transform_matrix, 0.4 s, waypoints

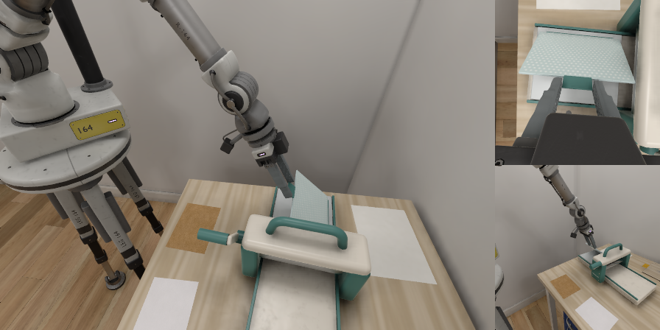R 521 396 151, 36 30 -89, 64 -77 0, 40. Camera 782 88 550, -61 45 -65, 60 80 -1
matrix: 0.681 0.640 0.355 0.521 0.566 -0.768 0.300 0.396 0.465 -0.003 -0.885 0.151; gripper: 0.040

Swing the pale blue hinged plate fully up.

matrix: 0.667 0.636 0.387 0.575 0.552 -0.771 0.317 0.440 0.500 0.002 -0.866 0.192; gripper: 0.034
